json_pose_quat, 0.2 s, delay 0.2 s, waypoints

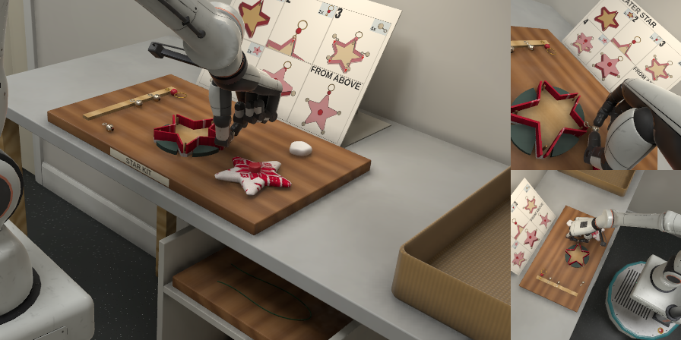R 597 78 47, 6 3 -100, 92 39 7, 1, tips 25 50 155, 26 82 156, 9 63 94, -14 59 84, -31 58 76. Camera -249 -832 656, 62 62 -47, 73 -67 8
{"arm": {"position": [0.597, 0.078, 0.047], "rotation": [0.018, 0.550, 0.834, 0.029], "gripper": 0.001, "thumb": [0.025, 0.050, 0.155], "index": [0.026, 0.082, 0.156], "middle": [0.009, 0.063, 0.094], "ring": [-0.014, 0.059, 0.084], "little": [-0.031, 0.058, 0.076]}}

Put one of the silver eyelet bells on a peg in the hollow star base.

{"arm": {"position": [0.594, 0.078, 0.045], "rotation": [0.018, 0.551, 0.834, 0.022], "gripper": 0.000, "thumb": [0.025, 0.052, 0.153], "index": [0.026, 0.080, 0.155], "middle": [0.009, 0.062, 0.095], "little": [-0.030, 0.057, 0.077]}}
